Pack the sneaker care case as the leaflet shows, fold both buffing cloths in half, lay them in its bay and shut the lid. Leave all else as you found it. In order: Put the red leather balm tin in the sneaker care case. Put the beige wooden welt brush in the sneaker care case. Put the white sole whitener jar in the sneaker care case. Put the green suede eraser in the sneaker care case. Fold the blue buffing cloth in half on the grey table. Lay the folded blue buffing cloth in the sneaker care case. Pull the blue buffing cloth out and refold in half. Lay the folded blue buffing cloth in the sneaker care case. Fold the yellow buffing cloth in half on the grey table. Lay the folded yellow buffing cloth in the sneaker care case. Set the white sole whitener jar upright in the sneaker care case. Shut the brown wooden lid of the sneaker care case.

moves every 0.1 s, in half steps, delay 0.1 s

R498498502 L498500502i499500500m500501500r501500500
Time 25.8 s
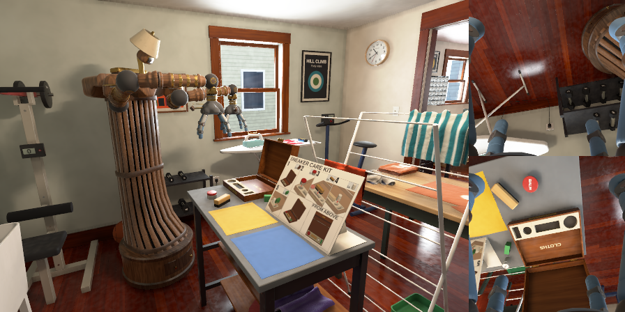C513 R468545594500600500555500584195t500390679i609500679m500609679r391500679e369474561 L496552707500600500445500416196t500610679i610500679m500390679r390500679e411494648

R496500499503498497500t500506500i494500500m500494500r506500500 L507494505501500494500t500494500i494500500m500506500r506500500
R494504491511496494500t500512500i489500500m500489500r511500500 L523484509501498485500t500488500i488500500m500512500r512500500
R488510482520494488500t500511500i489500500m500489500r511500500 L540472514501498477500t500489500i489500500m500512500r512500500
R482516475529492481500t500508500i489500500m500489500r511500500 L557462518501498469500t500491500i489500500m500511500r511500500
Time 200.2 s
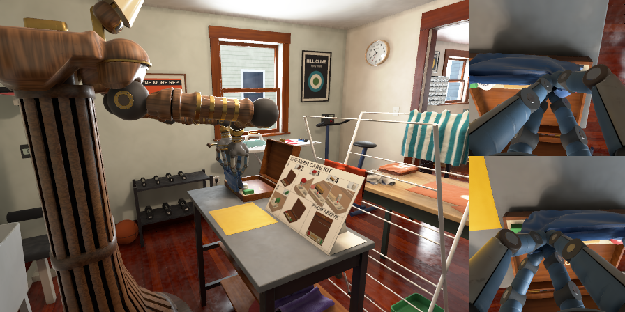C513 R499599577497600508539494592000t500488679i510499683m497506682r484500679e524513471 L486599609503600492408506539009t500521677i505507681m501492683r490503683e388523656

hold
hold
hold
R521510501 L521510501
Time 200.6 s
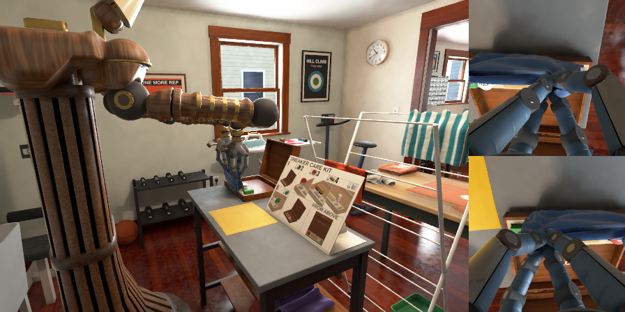C513 R499599577497600508539494592000t500488679i510499683m497506682r484500679e524513471 L486599609503600492408506539009t500521677i505507681m501492683r490503683e388523656

R545520506 L544520508
R558524510e496512511 L560522511
R563520514e495510513 L563520514t500496498i486493492m499517491r517497491
R563516519t500508496i484501492m503485493e494510517 L562516518t500497498i487493493m499516492r516497492
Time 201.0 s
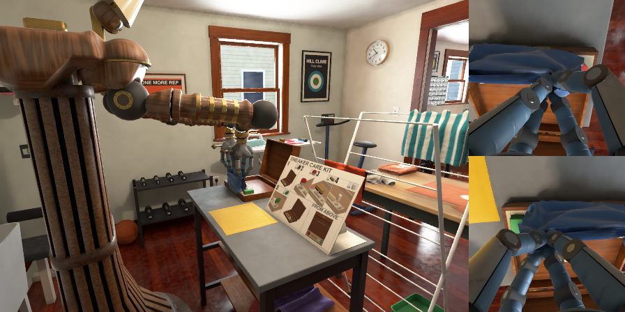C513 R509604579497600508539494592000t500488679i510499683m497506682r484500679e523515472 L496604611503600491408506539009t500521677i505507681m502493683r490503683e398525652

R561512520e492510527 L562512523t500496498i485493492m498518491r518497491
R558512521t500509495i482501490m503483491r511500494e491510531 L562510523t500494497i483493491m498520490r519497489
R560514522t500510494i480500489m503480489r513500493e489512530 L560514522t500493497i481493490m498522489r521497488
R558518521t500511494i478500488m503478488r514499492e487516536 L558518521t500492496i479493488m498524487r523497486
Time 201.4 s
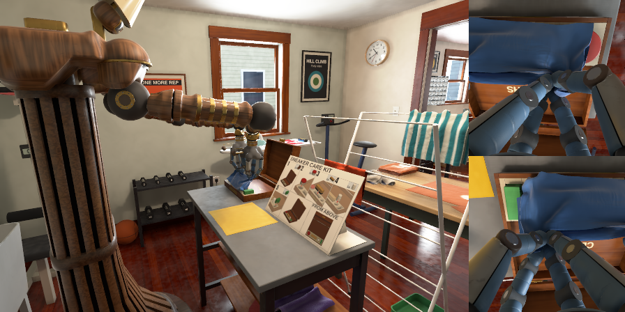C513 R521607584496600508539495592000t500488679i509500683m497507682r484501679e522516476 L509607616502600491408506539008t500521677i505507681m502493682r491503683e406525648

R556522521t500512493i477501487m503476487r516499491e484518537 L557520519t500491495i477493487m498526486r525497485
R551526517t500514492i475500485m503474485r517499490e484518537 L551524517
R547528517t500514492 L547528517
R541532515i475501485 L541532515
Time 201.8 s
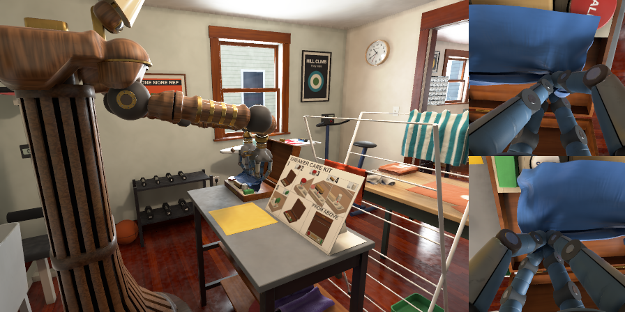C513 R536613589496600507539495592000t500488680i509499683m497505682r485500678e518520484 L523613622502600491408506539007t500520677i504507681m502493682r491503683e419527640

R536534513 L538536514
R532538512 L532538512
R529538508 L529538508
R521538506 L523536506e537512462
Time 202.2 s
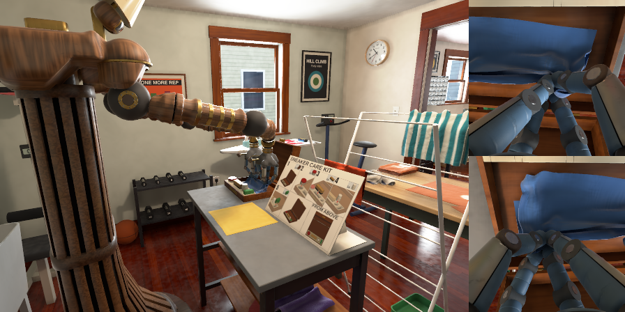C513 R543620593496600508539494592000t500488680i509499683m497505682r485500678e515524490 L530620625503600491408506539007t500520677i504507681m502493682r491503683e425530634

R518532504 L517532506
R508518503 L508516503
R501504498t500512493i478501487m503479488r515500491 Lt500493496i480493489m498522488r522497487
Rt500511494i480501489m503481490r513500493 Lt500494497i482493490m498520489r520497488
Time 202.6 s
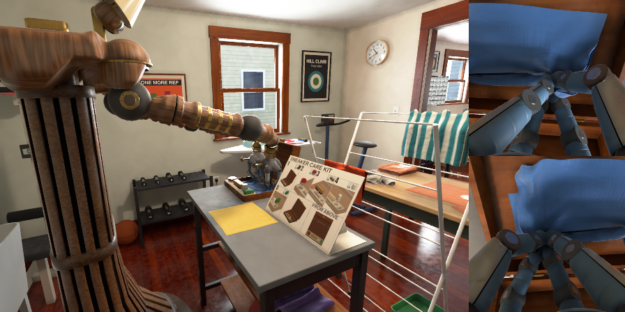C513 R547627595496600508539494592000t500488680i509499683m497505682r485500678e512528495 L534627626503600491408506539007t500520677i504507681m502493682r491503683e430532630

Rt500512493i478501487m503479488r515500491 Lt500498499i489493494m498514493r515497492
Rt500509495i484502491m503485492r510500495
Rt500507496i486501492m503486493r508500496
Rm503486493 Lm499514493
